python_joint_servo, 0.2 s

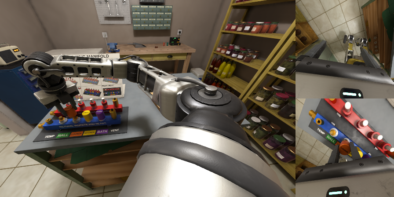R joints 83 38 -74 89 -104 95 53, 529 -186 120, 17 -1 -98, -7 -100 0, 32. L joints -7 128 38 115 136 -95 43, 305 264 318, 0 0 -100, 0 -100 0, 110. Torso joints 383. Base. Head -62 38. Camera 80 -76 428, 37 -69 -62, -88 -47 0
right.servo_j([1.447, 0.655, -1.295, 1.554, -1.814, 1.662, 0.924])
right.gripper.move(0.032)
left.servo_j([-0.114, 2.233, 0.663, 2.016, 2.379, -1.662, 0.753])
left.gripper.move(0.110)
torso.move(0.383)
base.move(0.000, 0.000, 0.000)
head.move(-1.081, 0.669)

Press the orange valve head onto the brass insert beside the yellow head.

right.servo_j([1.446, 0.657, -1.295, 1.555, -1.814, 1.661, 0.926])
right.gripper.move(0.022)
